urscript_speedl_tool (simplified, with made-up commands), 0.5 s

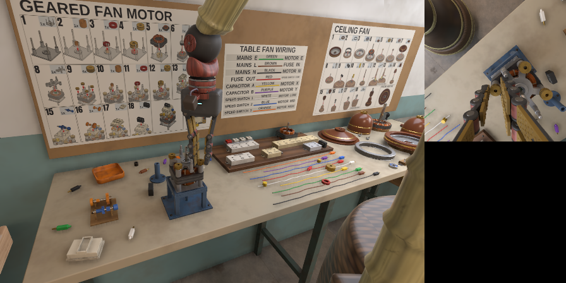R -19 290 552, 0 100 0, -97 0 23, 19. Camera 459, 2 41 91, 100 -4 0

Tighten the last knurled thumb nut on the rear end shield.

speedl(in_tool([0.000, 0.001, -0.001, -0.01, 0.00, 1.65]), a=5)
rq_move(239)
